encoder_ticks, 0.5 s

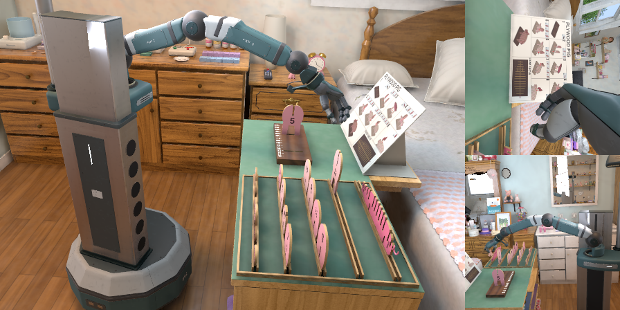R joints 85 61 50 19 -53, 114 -818 207, -44 -43 -79, 70 -71 0, 18, tips 15 30 124, 21 63 125, 4 64 125. Torso joints 591. Base. Camera -1112 -852 706, 83 27 -49, 33 -94 3
3015,2736,2617,2259,1449,18,15,30,124,21,63,125,4,64,125,591,0,0,2048

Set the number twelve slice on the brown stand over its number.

3015,2737,2616,2259,1448,18,15,30,125,21,63,125,4,63,125,591,137,-16,1888
